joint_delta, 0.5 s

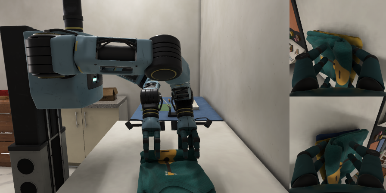R joints 90 -1 -119 78 -92 96 -13, 436 -80 856, 1 -58 -81, 2 -81 58, 51, tips 19 -33 131, 19 34 131, -19 34 131, -19 -33 131. L joints 62 30 -95 120 57 -51 5, 311 -84 856, 1 -58 -81, -2 81 -58, 52, tips 19 34 131, 19 -34 131, -19 -34 131, -19 33 131. Torso joints 702. Base. Camera 320 -741 1173, -4 99 -17, 100 4 -3

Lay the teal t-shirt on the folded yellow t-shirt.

R499505517505501478502474t500511499i500486498m500486498r500514499 L517506497511518461503477t500489499i500512499m500512499r500487499 B500500500
